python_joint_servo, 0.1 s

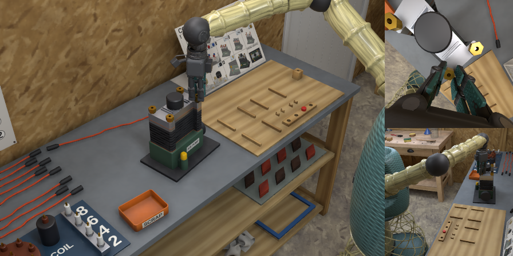R joints 122 26 71 92 -62 -86 -138, 757 -23 243, 0 -1 -100, 30 -95 1, 22. Torso joints 503. Camera 92 1217 1197, 38 -69 -62, -88 -48 -1
arm.servo_j([2.125, 0.455, 1.235, 1.601, -1.085, -1.500, -2.409])
arm.gripper.move(0.022)
torso.move(0.503)

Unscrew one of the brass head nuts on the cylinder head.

arm.servo_j([2.104, 0.462, 1.260, 1.603, -1.105, -1.514, -2.527])
arm.gripper.move(0.034)
